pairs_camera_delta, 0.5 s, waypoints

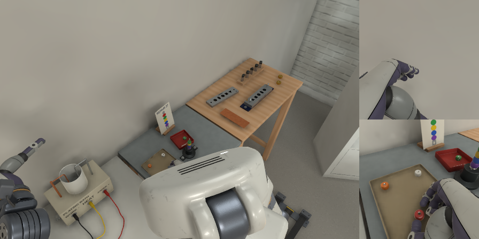R -54 264 1254, -56 55 62, 5 -72 69, 15, tips 17 26 106, 17 68 108, 7 44 74, -10 40 66, -21 39 59. L -387 47 613, 3 -70 71, 99 13 9, 96, tips 15 12 123, 21 -106 124, 4 -106 125, -13 -107 122, -28 -104 102. Base. Camera 1098, 0 -69 -73

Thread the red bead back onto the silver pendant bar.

R: position x=+0 y=+1 z=+1 rotation rx=+0.1 ry=+0.0 rz=+0.0 grip=-8 thumb thumb_x=+1 thumb_y=+5 thumb_z=+0 index index_x=+1 index_y=-5 index_z=+0 middle middle_x=+0 middle_y=+0 middle_z=+0 ring ring_x=+0 ring_y=-1 ring_z=-1 little little_x=+0 little_y=+0 little_z=+0 | L: position x=+0 y=+0 z=+0
